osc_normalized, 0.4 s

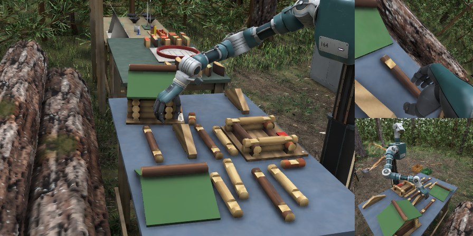R 599 -313 124, -5 0 -100, 100 -3 -5, 49, tips 15 15 124, 21 78 125, 4 79 126, -12 79 122, -28 81 109. Base. Camera 1328 998 789, -46 -79 -41, -87 49 4

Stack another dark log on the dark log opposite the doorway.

[0.373, -0.048, -0.257, -0.011, -0.070, -0.328, -0.01, 0.000, 0.000, 0.000, 0.000, 0.000, 0.000, 0.000, 0.000, 0.000, 0.000, 0.000, 0.000, 0.000, 0.000, 0.000, 0.000, 0.000, 0.000]
